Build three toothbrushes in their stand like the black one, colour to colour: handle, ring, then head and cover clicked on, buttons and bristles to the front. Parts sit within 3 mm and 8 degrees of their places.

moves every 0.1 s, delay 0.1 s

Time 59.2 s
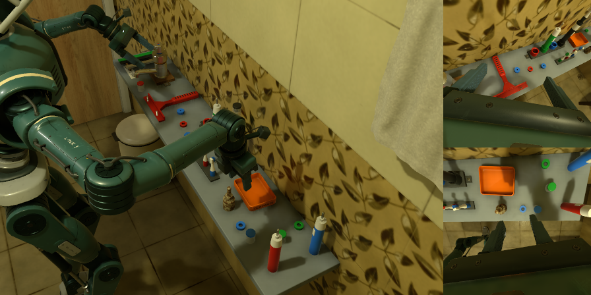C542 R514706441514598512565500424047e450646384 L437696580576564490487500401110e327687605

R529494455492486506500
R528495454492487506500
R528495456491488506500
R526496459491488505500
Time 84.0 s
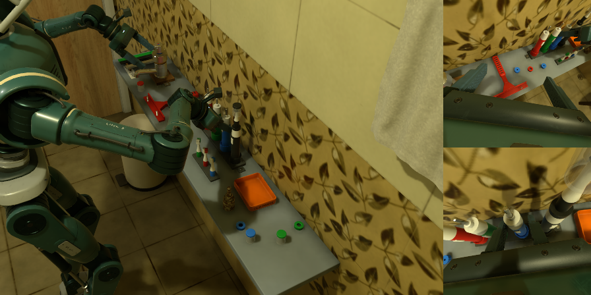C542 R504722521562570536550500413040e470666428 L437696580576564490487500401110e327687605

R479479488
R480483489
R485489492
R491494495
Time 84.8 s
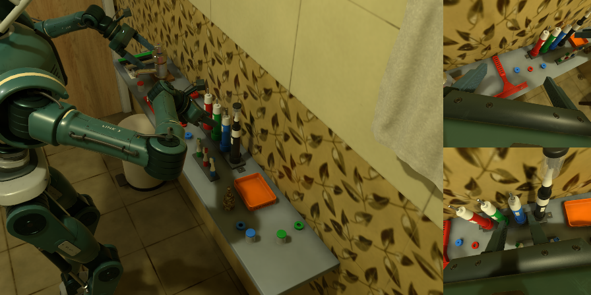C542 R493711515563569536550500413040e469663421 L437696580576564490487500401110e327687605

hold
hold
hold
hold
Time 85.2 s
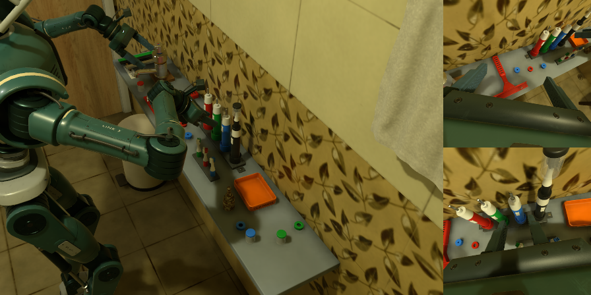C542 R493711515562569536550500413040e469663421 L437696580576564490487500401110e327687605

R504502492500500500506e499495491
R508505481500500501500
R513508468
R517510458499500502500
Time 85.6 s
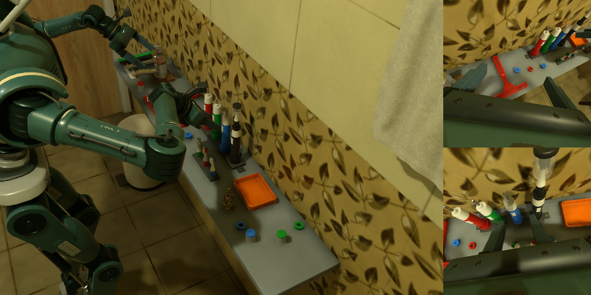C542 R495712511562570536550500413046e468661417 L437696581576564490487500401110e327687605

R519511453499500502500
R520511452499500502500
R521512452499501502500e480490463
R523512452499501502500e481488469
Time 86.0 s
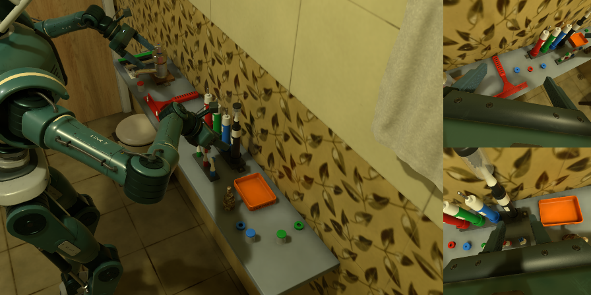C542 R503717492560572535550500413046e461660399 L437696580576564490487500401110e327687605

R526513454
R529514457499500502500
R533516460498500502500
R536517463499501501500
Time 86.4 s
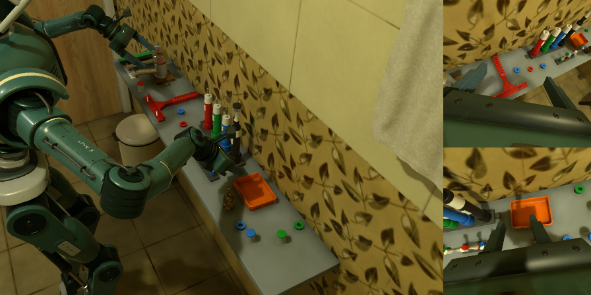C542 R512722474559574533549500413046e453656388 L437696580576564490487500401110e327687605

R538518466499501501500
R539519467499501502500
R539519468499500502500
R540519468499500501500e511502514
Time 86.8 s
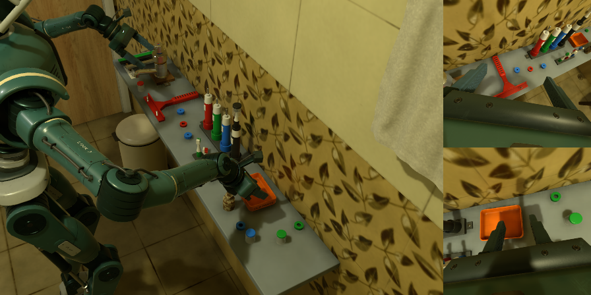C542 R530731456556577531548501412046e453656388 L437696580576564490487500401110e327687605

R539517470499501501500
R537515471498501501500
R528513477
R518509485
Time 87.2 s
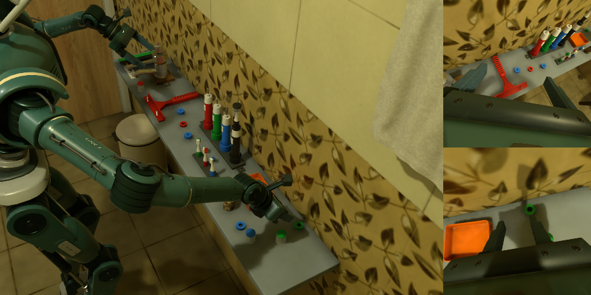C542 R544738445554578530548501412046e458659395 L437696580576564490487500401110e327687605

R508504492
R503501497
hold
hold
